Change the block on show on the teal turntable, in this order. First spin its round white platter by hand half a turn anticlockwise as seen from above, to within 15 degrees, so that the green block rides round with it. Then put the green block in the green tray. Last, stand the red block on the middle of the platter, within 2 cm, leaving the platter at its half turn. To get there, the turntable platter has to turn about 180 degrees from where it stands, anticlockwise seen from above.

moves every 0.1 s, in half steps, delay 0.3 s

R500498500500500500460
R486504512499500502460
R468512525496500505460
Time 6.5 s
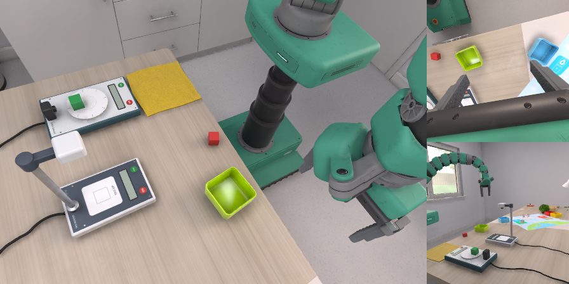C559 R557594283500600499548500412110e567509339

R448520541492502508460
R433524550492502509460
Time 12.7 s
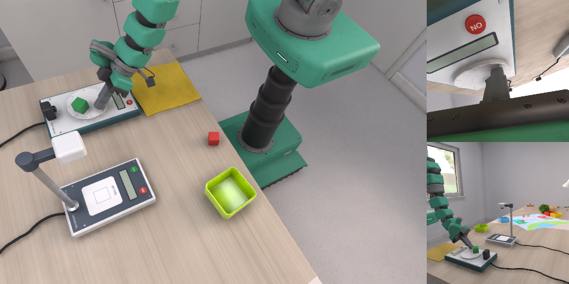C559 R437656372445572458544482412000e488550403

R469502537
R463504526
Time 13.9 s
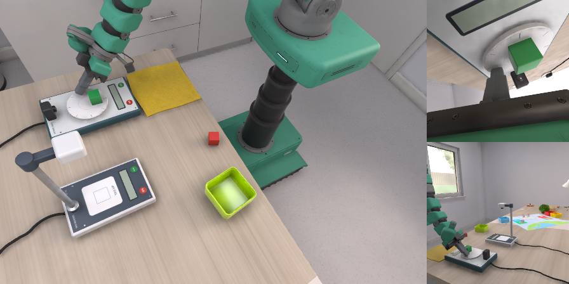C559 R421656381446573458544482412000e478553418

R506462501502500501500
R530448495507500503500
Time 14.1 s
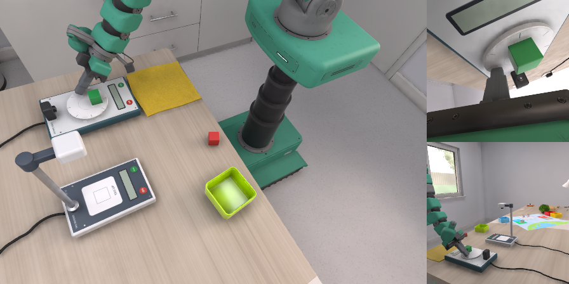C559 R421656381445573458544482412000e478553418

R555450493516500504540
R570468493518500503540
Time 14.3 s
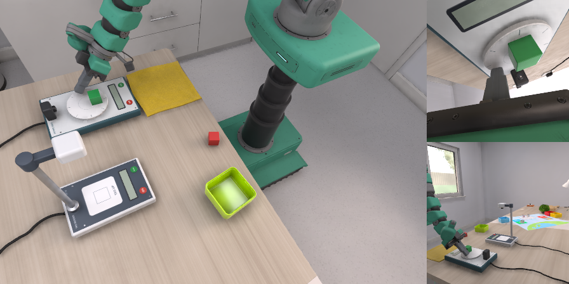C559 R421653381445573458544482412000e480550418

R569480492518502503540
R558492496517502501540
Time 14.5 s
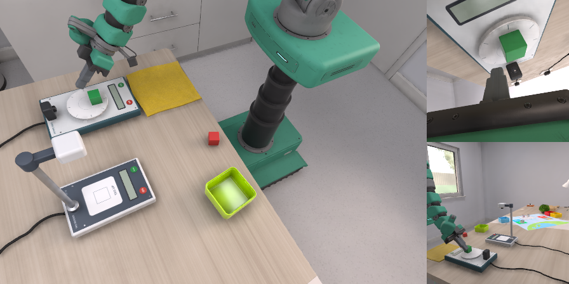C559 R427647380444574463544488411000e486543411

R540492498513500501517
R520496500
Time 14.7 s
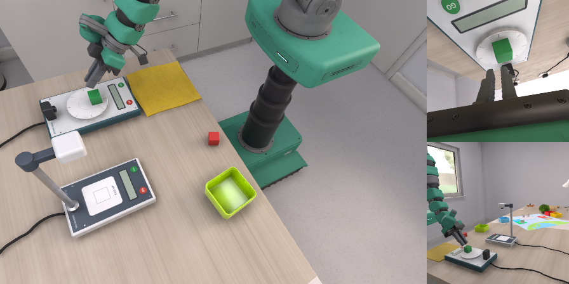C559 R435645379442575468543494410040e494539402

hold
hold
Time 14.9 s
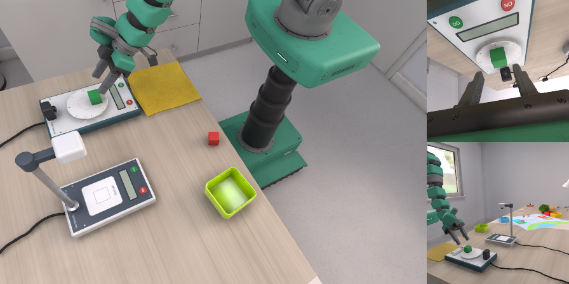C559 R439644379441576471543499410057e500538396

hold
hold
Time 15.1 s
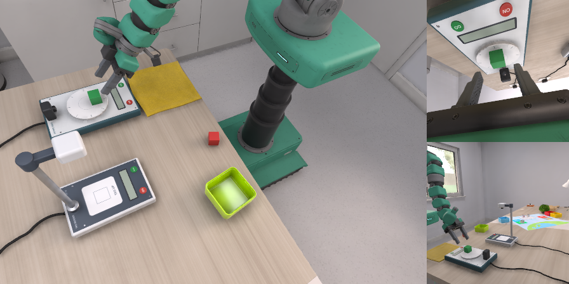C559 R440644379441576472543500410057e500538395

hold
R490516493
